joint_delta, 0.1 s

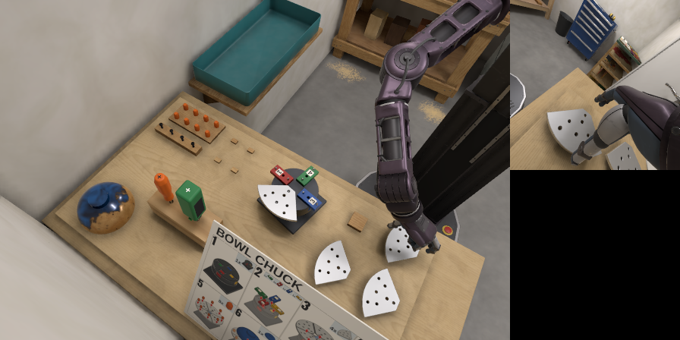R joints 69 15 -96 60 116 -54 -75, 501 45 80, -1 2 -100, -24 97 2, 81, tips 13 -11 103, 20 89 104, 5 90 105, -8 34 56, -18 33 50. Torso joints 802. Base. Camera 978 -6 854, -35 -38 -86, -75 66 2

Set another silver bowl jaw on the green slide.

R499496502494501495494500t500500500i500500500m500500500r500500499l500500500 B500500500
